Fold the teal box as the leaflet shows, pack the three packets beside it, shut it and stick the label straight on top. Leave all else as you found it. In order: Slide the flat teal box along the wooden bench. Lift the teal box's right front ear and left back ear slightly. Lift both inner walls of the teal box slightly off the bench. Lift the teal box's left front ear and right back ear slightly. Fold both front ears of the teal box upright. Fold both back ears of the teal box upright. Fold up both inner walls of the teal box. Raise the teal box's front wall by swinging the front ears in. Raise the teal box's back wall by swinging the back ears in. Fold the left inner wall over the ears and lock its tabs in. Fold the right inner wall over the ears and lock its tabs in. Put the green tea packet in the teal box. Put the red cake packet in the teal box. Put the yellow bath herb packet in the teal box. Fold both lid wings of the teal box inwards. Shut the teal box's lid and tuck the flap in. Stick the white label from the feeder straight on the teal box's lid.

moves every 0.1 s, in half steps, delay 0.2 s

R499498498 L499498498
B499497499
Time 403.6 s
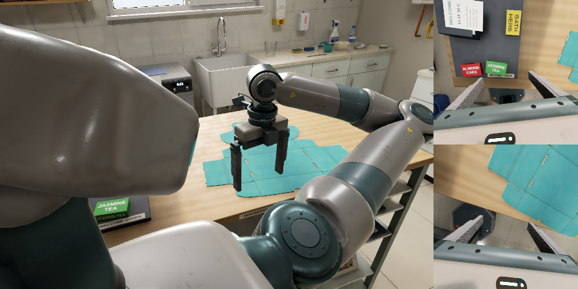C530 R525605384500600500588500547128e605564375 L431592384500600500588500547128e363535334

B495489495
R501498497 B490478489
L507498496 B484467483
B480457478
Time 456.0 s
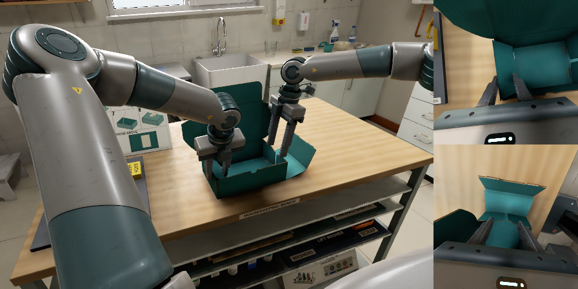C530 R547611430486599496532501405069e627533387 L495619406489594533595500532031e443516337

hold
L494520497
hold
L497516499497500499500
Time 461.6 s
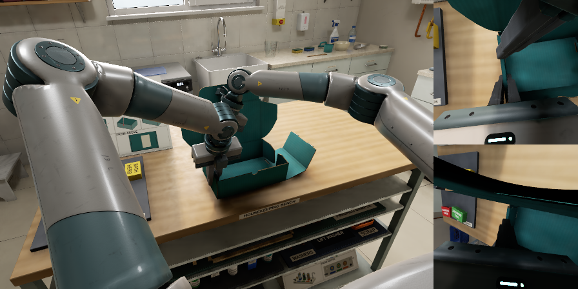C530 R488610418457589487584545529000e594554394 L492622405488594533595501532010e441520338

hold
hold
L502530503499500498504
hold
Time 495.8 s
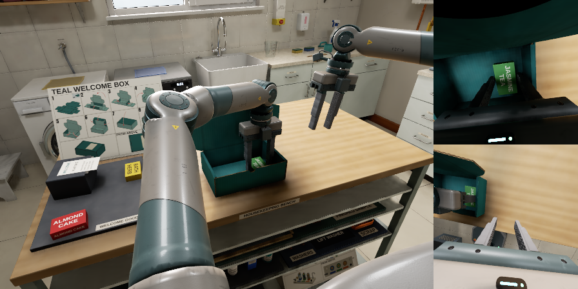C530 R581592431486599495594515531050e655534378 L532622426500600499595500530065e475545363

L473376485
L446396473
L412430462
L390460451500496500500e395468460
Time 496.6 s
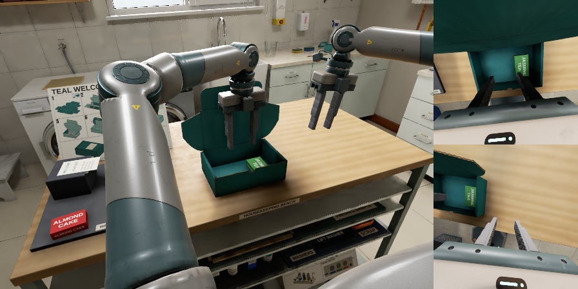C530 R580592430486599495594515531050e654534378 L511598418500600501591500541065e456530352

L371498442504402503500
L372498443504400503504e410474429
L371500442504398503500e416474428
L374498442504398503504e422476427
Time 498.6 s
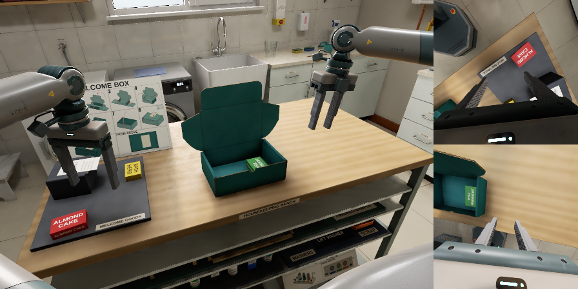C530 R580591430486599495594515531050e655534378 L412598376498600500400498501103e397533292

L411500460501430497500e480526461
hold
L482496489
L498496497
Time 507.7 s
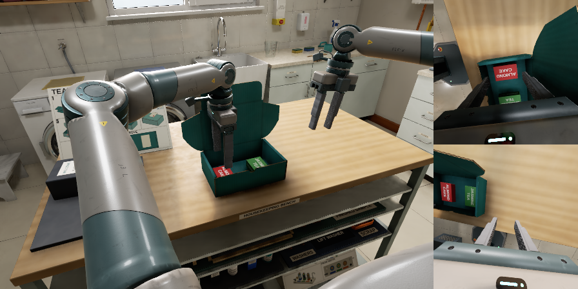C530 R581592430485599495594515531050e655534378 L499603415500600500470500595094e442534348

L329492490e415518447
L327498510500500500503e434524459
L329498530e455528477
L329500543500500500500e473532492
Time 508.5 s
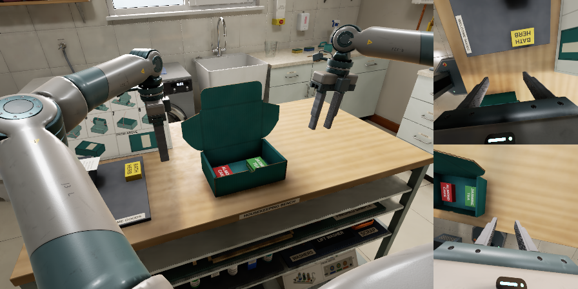C530 R580592430486599495594515531050e655534378 L448598418501600500471501596097e424539337

L382498532
L433498515
L475498505502500503500
hold
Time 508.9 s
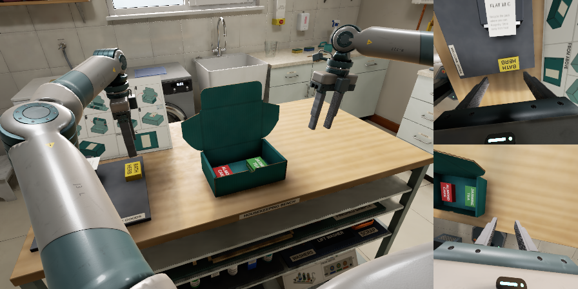C530 R580592430486599495594515531050e655534378 L425599426502600499472501596100e427543341

hold
hold
hold
hold
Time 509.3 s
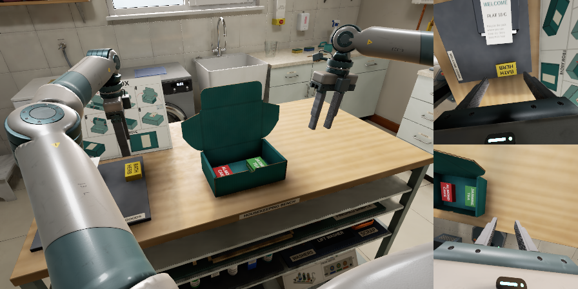C530 R580592430486599495594515531050e655534378 L423599426500600500471500596100e427543341

hold
hold
L503496498
hold
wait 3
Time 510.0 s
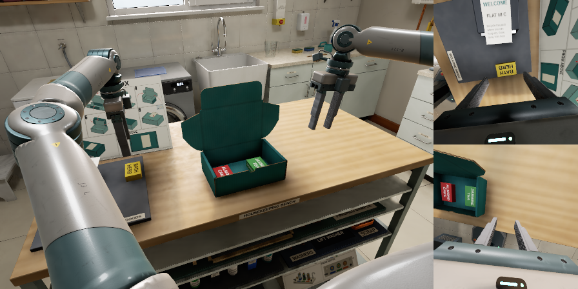C530 R580592430486599495594515531050e655534378 L423598426500600500471500596100e428543341

L502534499
L503570501500500500497
L502602499
L502610499
L501594497
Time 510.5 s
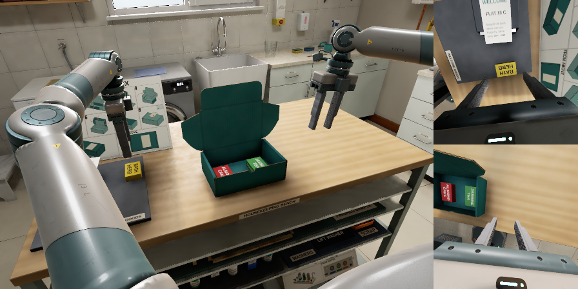C530 R580591430486599495594515531050e655534378 L424604427500600500471500596097e426547341

L501576497
L501558497
L501548497
L501534497
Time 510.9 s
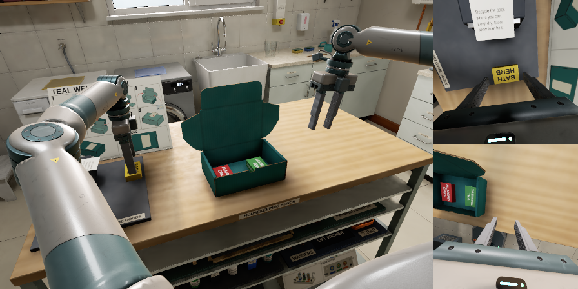C530 R580592430486599495594515531050e655534378 L424619427500600500471500596097e423553341

L501518497500500500497
hold
L500500496500500500497
hold
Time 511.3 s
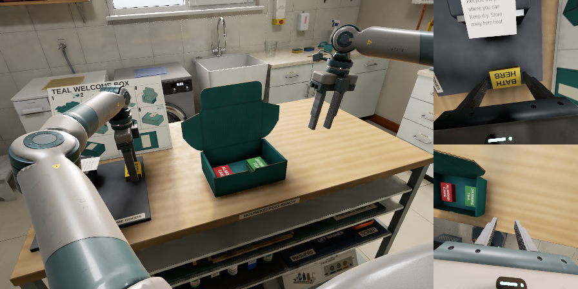C530 R580592430486599495594515531050e655534378 L424625427500600500471500596094e423556341

L501500497500500500497
hold
L501498497500500500497
hold
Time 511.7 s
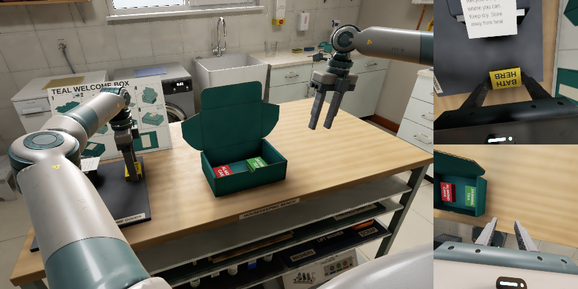C530 R580592430486599495594515531050e655534378 L424625427500600500471500596088e423556341

L501498497500500500497
L501498497
L501498497500500500497
hold
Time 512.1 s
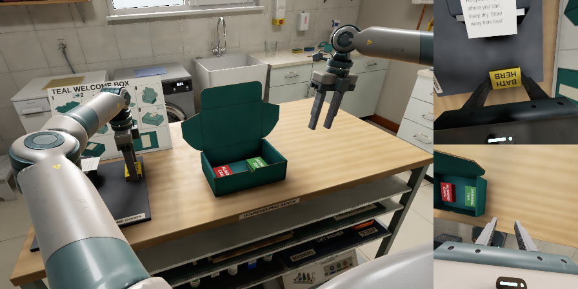C530 R580592430486599495594515531050e655534378 L424625427500600500471500596082e423556341

L501498497500500500497
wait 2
L501442497
L503388496
L514342488
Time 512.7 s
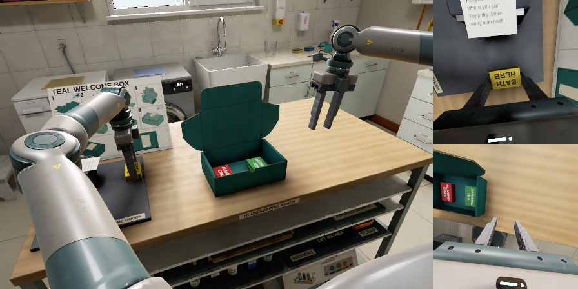C530 R580592430486599495594515531050e655534378 L424624427500600499471501596079e423555341

L531336473e522414490
L562370451
L590412431
L619452417
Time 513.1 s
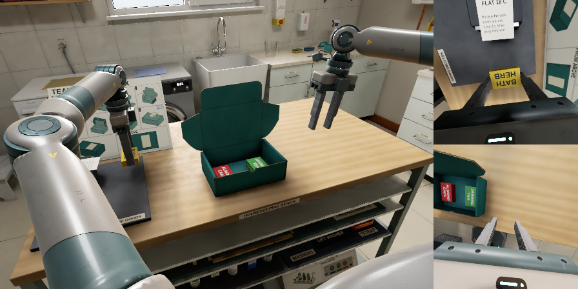C530 R580592430486599495594515531050e655534378 L426603425500600500471500596079e425543339

L638476411
L656488419
L670496430
L676502450499498498500e535476522
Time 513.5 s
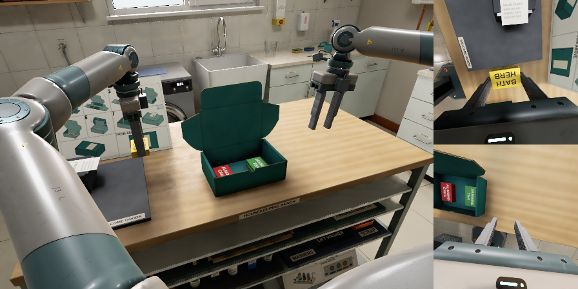C530 R580591430486599495594515531050e655534378 L444595413500600500472500596079e420536331

L681506467e557478541
L683510487e580480561
L682514506e598488573
L679514526
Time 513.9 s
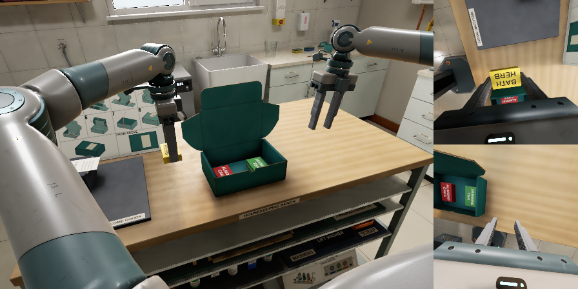C530 R580592430486599495594515531050e655534378 L471595406500600500471499596079e426532335

L675516546
L667514565
L658514581
L620510570
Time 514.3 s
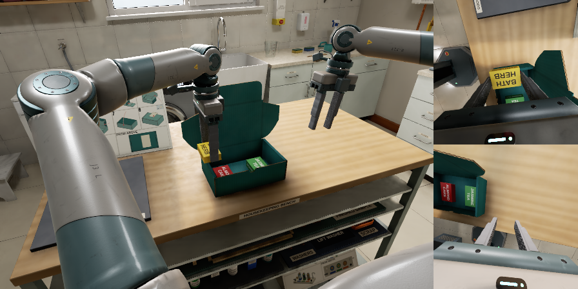C530 R580592430486599495594515531050e655534378 L502597412500600499471501596079e445531348

L574506546
hold
hold
hold
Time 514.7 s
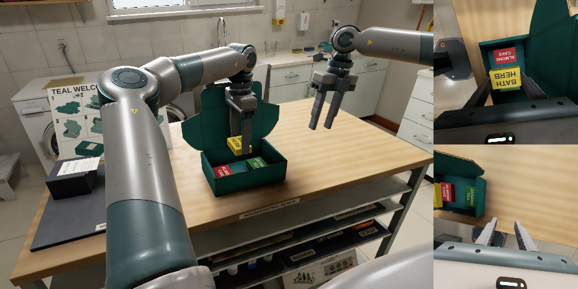C530 R581592431485599495594515531050e655534378 L517599421500600499471501596079e462534356

hold
hold
hold
hold
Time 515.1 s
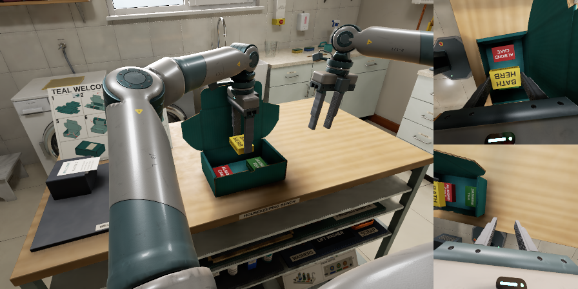C530 R580592430486599495594515531050e655534378 L517599421500600500471500596079e462534356

L495498496
hold
L496498497
hold
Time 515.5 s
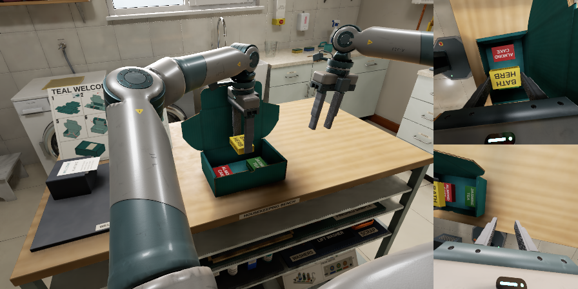C530 R581592430485599495594515531050e655534378 L517599421500600500471500596079e462534356

hold
hold
L498542497500498500500
L498586497e493540513
L498626497
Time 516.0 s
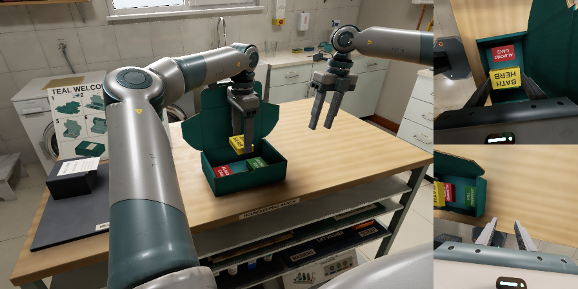C530 R581592430485599495594515531050e655534378 L517600421500600500471500596079e461534356

L499634498
L501618497
R496496497 L500592496
R483486503 L498556497
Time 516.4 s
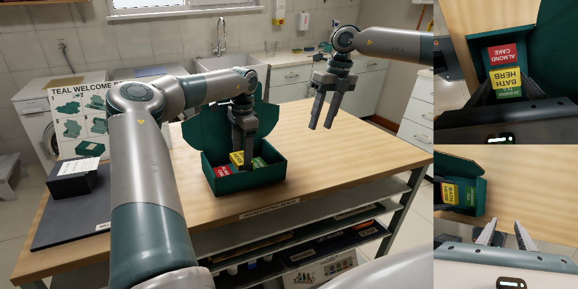C530 R580592431486599495594515531050e655534378 L517620421500600499470501595079e460544359

R465474508500502500500 L498528497502500499511
R451464514498512501500
R444462518495526503500 L498494497
R444460518491552508500 L498456497
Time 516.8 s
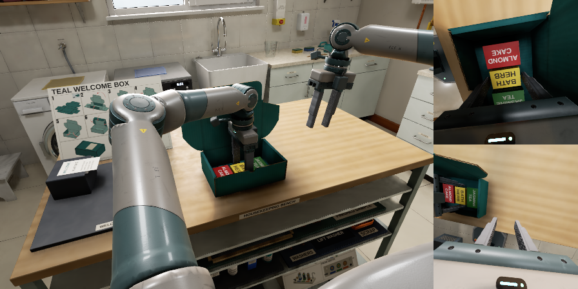C530 R577589432485599495594516530050e651532379 L517627421500600500470500595090e459547359

R445460520486574512500e457482510 L499410498
R445460520483590514500e464482506 L496368497
R445460520481596515500e469478501 L489346497
R444460522482598517500e471480502 L458352494506500494500
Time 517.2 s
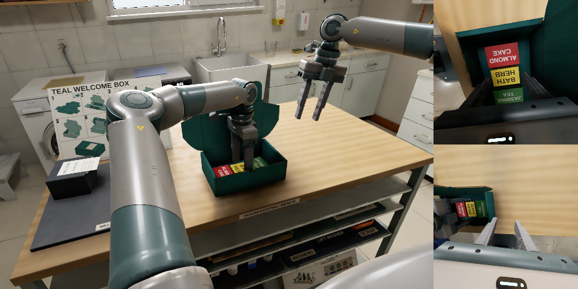C530 R567582436478597495597522490050e644529381 L517614421501600500470500595090e459542358

R444464527482598517500e473482501 L421368494513502486497
R448470534480598518500e473484501 L382394490521502477500
R450476542479600516500 L360414487526504472497
R457486550479600516500 L348426482528504468500
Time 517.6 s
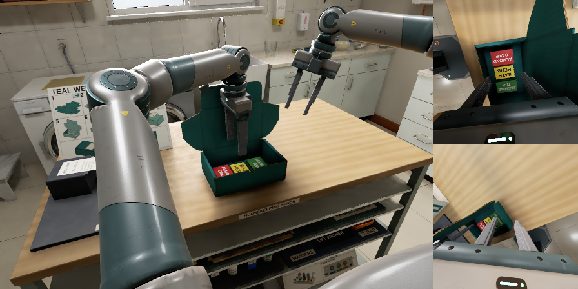C530 R559577441467595499576526440050e640526380 L505594421508599507470495595084e450533351

R465492556481596515500 L347430476528504468497
R471498560486576512500 L349434468529504470500e347528382
R475498558491550509500 L356438468527504471497e367534386
R481500543496526505500 L380456515523502476500e420536435
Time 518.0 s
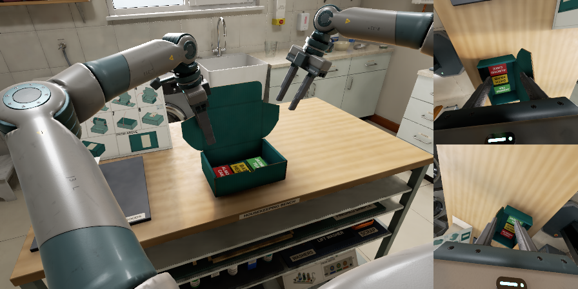C530 R554576448462592506540523411050e636524381 L484585418523595520471487595081e423535334

R490500524499512503500 L408476565517502481497e477534492
L446492576e511530528
L476500555504500495497e516516525
L494498522e511508515
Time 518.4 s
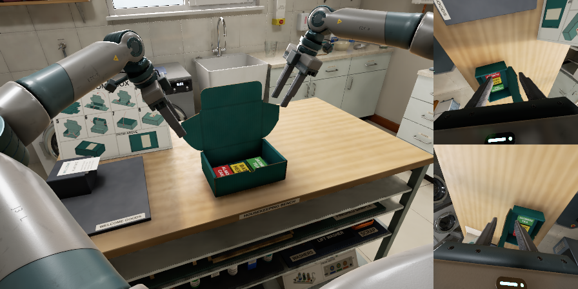C530 R551577454461592509529521407050e632525382 L467579424534589530470480593075e414540327

L499496503503500501497
hold
L501498497500500500497
L500498500500500500500
